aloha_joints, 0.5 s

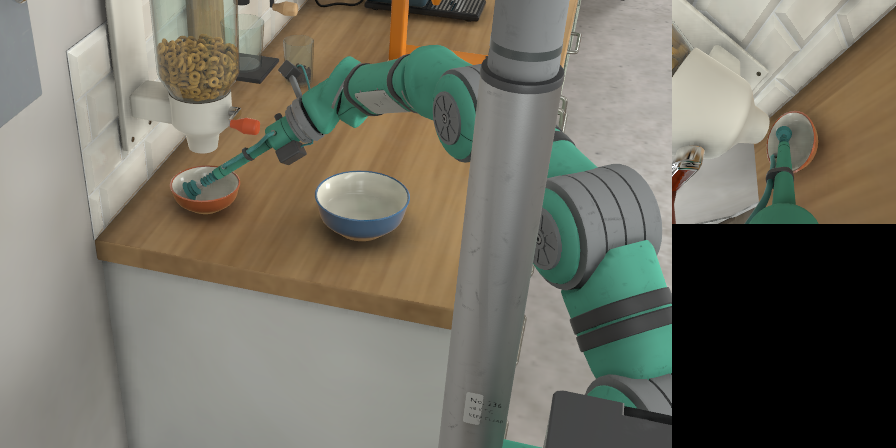R joints -39 49 21 47 46 67 102, 537 690 27, -24 78 -57, 81 -16 -56, 40. Torso joints 540. Camera -625 129 821, 80 22 -56, 28 -96 2
[-0.685, 0.862, 0.368, 0.815, 0.801, 1.177, 1.784, 1.00, 0.540]

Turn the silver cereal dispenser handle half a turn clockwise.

[-0.601, 0.540, 0.576, 1.082, 1.090, 1.113, 1.482, 1.00, 0.540]
